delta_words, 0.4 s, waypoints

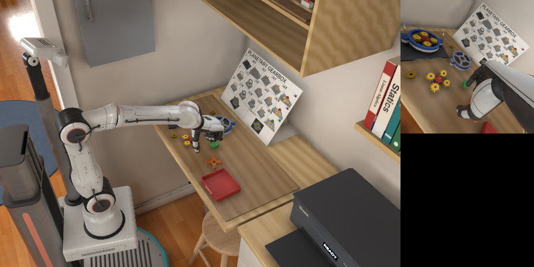R 31 1177 1253, -1 100 1, 68 0 74, 45, tips 22 20 177, 22 110 178, 9 62 104, -14 57 93, -30 56 84. Base. Camera 1245, 1 67 75, 100 -1 0

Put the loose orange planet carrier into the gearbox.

R right 24 down 3 near 35 tipnear 1 cw 28 open 5t500498500i500505500m500500501r500500501l501499501 B500500500
